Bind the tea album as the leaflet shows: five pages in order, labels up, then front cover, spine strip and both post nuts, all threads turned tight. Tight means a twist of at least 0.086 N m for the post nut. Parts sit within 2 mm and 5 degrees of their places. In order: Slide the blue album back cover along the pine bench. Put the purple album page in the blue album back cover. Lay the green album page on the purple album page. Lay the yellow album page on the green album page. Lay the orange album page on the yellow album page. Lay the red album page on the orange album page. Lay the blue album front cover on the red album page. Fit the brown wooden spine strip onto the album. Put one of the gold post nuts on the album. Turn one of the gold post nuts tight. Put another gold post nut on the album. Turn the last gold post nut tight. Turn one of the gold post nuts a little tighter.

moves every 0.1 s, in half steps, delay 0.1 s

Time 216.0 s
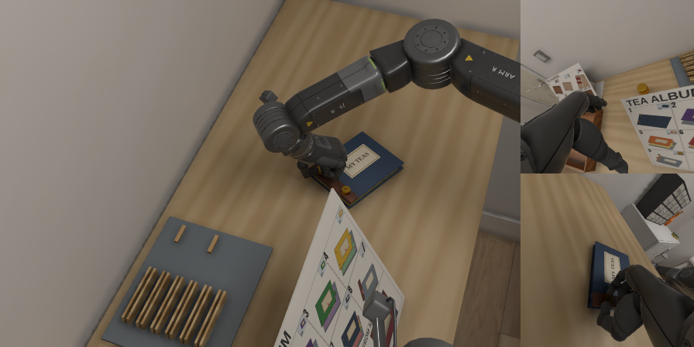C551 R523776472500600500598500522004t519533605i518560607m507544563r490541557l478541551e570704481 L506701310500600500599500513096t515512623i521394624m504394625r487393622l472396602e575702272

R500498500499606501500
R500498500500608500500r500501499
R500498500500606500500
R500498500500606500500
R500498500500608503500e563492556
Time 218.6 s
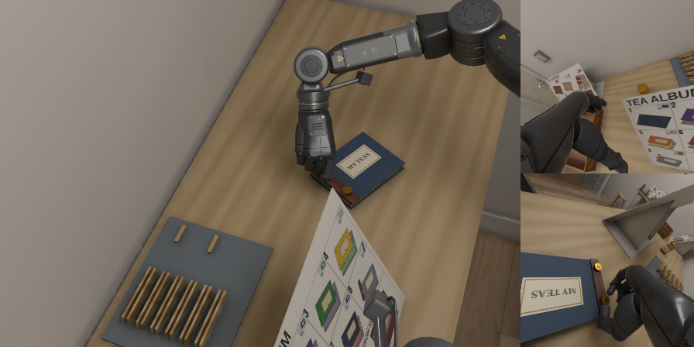C551 R523773472499600500518500402009t518530606i518563607m507545563r490542556l478542551e589706496 L506701310500600500599500513096t515512623i521394624m504394625r487393622l472396602e575702272

R506498497503380500500m500500506r500499504l500499503
R504496499501378499500m500500506l501500505
R504496499501380499500r500500504l501499504
R504498499503378500500r500501504l501500504
R504498499503380500500l500500502e483470485
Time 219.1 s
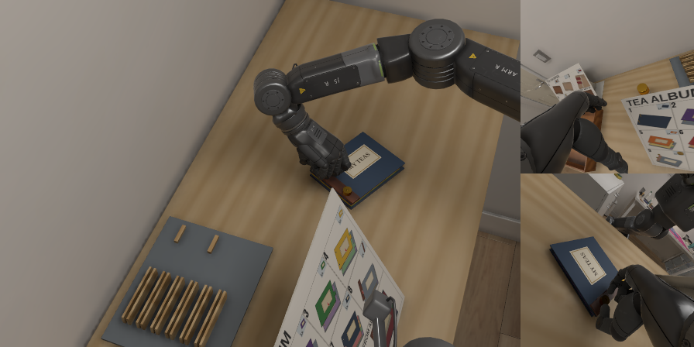C551 R523773472499600499595500470010t518529606i518565608m507543573r490540562l479539557e572706483 L506701310500600500599500513096t515512623i521394624m504394625r487393622l472396602e575702272

R504496499503382500500r500500502
R504496502503382500500e508466509
R504498502503382500500
R504498502503382500500
R504498502501382499500
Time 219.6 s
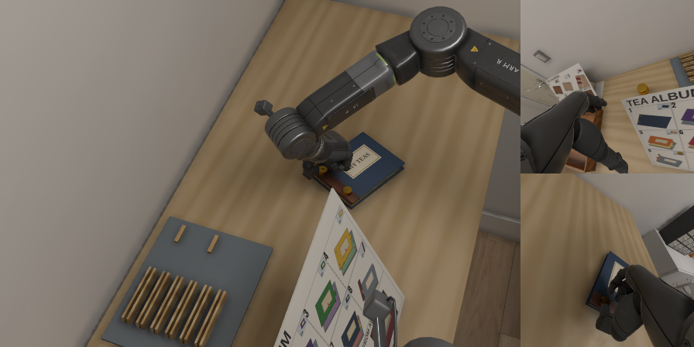C551 R524773472499600500571501570010t518529606i518565608m507544574r490540566l479539559e572698484 L506701310500600500599500513096t515512623i521394624m504394625r487393622l472396602e575702272

R503496500500382500500
R501498499500384500500
R500504500501394501500
R500508500501410501500
R503506500500446500500
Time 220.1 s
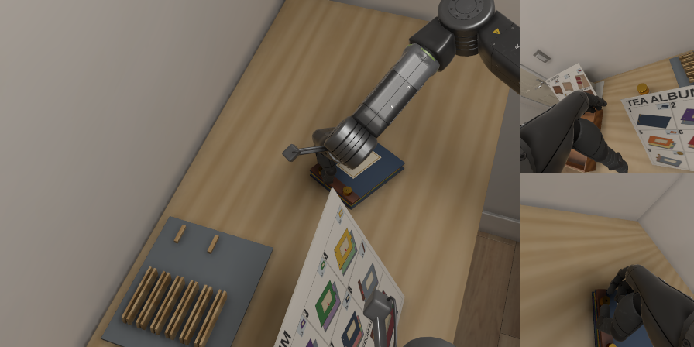C551 R524774473500600500466500594010t518529606i518565608m507544574r490540566l479539559e591698497 L506701310500600500599500513096t515512623i521394624m504394625r487393622l472396602e575702272

hold
hold
hold
R501498499
R503500500t499505500i500495500
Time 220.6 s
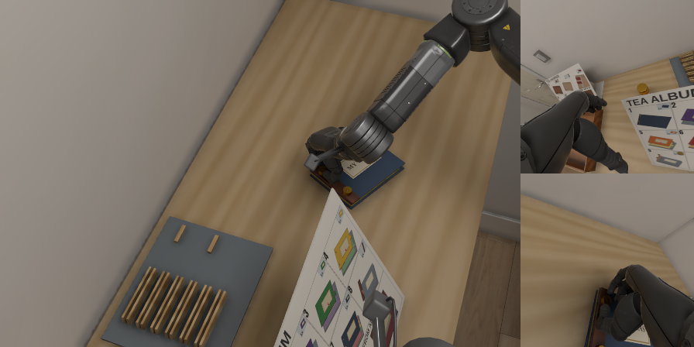C551 R524774472500600500452500588010t518529606i518565608m507544574r490540566l479539559e593698498 L506701310501600500599499513096t515512623i521394624m504394625r487393622l472396602e575702272

R503502500
R503502500501502501500i501495500
R501500499501506501500t500497500
R501500499500514500500t501500499i501497499r500500499
R501498499500526500500t501505498i501494497m500500497r500500497l500500497
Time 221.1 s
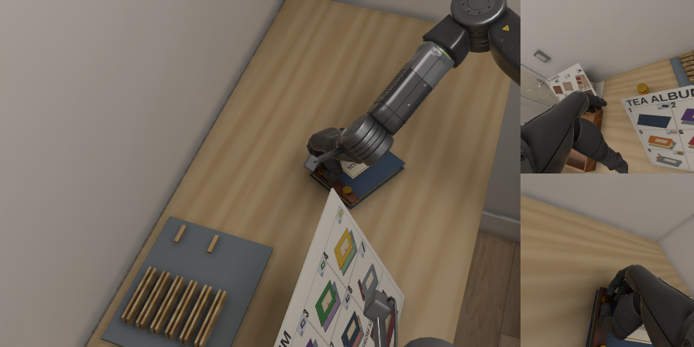C551 R524775473500600500455499589006t517531606i518561608m507544574r490540566l479539559e592698498 L506701310500600500599500513096t515512623i521394624m504394625r487393622l472396602e575702272

R503498497500544500500t501509497i501492496l501500497
R502498496500564500500m500500497r500500497
R502500496500582500500t501509496i502491495m500500497r500500497l501501498
R502500496500598500500m500500497l500500498e436504453
R500500497500606500500m500500497r500500497l500500498
